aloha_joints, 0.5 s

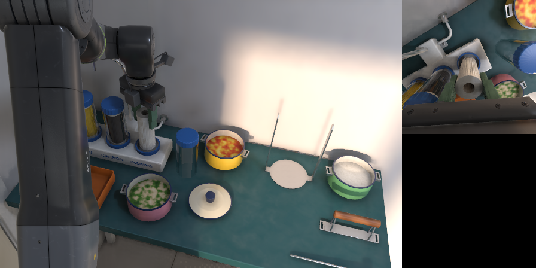R joints -14 41 81 0 58 -141, 586 60 944, 0 0 -100, -42 -91 0, 42. Torso joints 466. Camera -82 -210 1602, 70 13 -70, 21 -98 4
[-0.237, 0.722, 1.410, -0.001, 1.012, -2.467, 0.38, 0.466]

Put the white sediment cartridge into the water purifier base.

[-0.236, 0.738, 1.418, -0.001, 0.987, -2.468, 0.29, 0.466]
